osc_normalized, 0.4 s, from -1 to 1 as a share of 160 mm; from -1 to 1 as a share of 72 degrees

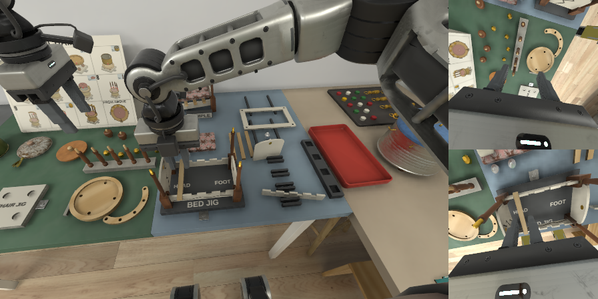R 380 67 109, 0 0 -100, -1 -100 0, 21. L 450 266 207, 0 0 -100, -100 1 0, 59. Base. Head -6 49. Camera 117 -8 444, 66 -7 -75, -11 -99 0

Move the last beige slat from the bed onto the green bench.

[-0.034, 0.031, -0.001, 0.000, 0.000, 0.000, 0.62, 0.000, 0.000, 0.000, 0.000, 0.000, 0.000, -0.08, 0.000, 0.000, 0.000, 0.000, 0.000]
